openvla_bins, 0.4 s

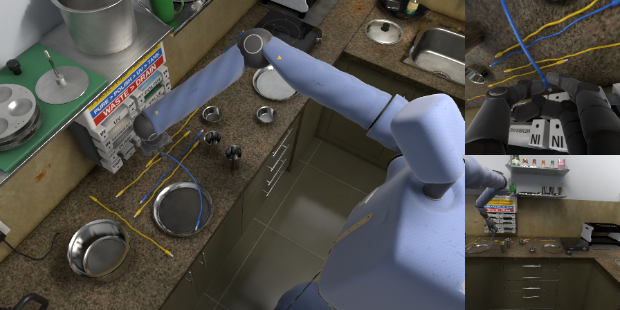R -308 -33 1641, -10 15 98, -89 42 -16, 0, tips 0 -7 166, 15 15 176, -15 -25 119. Base. Camera 1502, 0 -55 -83

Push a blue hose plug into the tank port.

113 123 145 128 127 127 0 128 128 128 128 128 128 128 128 128 128 128 128
